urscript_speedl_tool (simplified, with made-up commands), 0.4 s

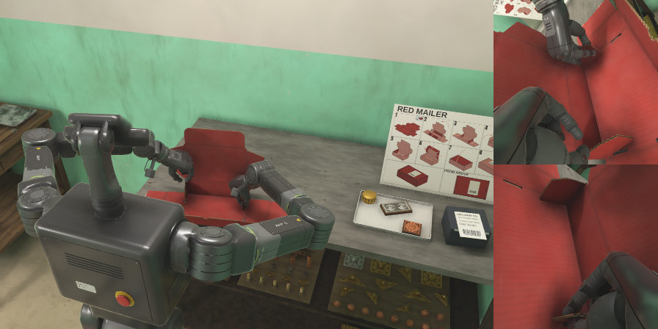R -49 1074 1215, 6 100 8, -70 -1 72, 0, tips 6 30 122, 19 36 120, 7 45 63, -10 43 56, -22 42 50. L -246 994 1252, -2 96 30, -100 0 -8, 1, tips 16 -34 122, 16 -57 123, 6 -43 73, -10 -40 65, -21 -39 58. Base. Camera 1944, -2 60 80, 100 3 0

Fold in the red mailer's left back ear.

right: speedl(in_tool([0.000, 0.000, 0.000, 0.00, 0.00, 0.00]), a=5)
right: rq_move(255)
right: set_thumb([0.004, 0.002, -0.001])
right: set_index([-0.001, 0.004, 0.004])
right: set_middle([0.000, 0.000, 0.000])
right: set_ring([0.000, 0.000, 0.000])
right: set_little([0.000, 0.000, 0.000])
left: speedl(in_tool([0.012, 0.001, 0.040, 0.00, 0.00, 0.00]), a=5)
left: rq_move(222)
left: set_thumb([-0.001, 0.000, 0.001])
left: set_index([-0.003, -0.002, 0.003])
left: set_middle([-0.001, 0.000, 0.002])
left: set_ring([0.001, 0.000, 0.000])
left: set_little([-0.001, 0.000, -0.002])
set_base([0.000, 0.000, 0.000])
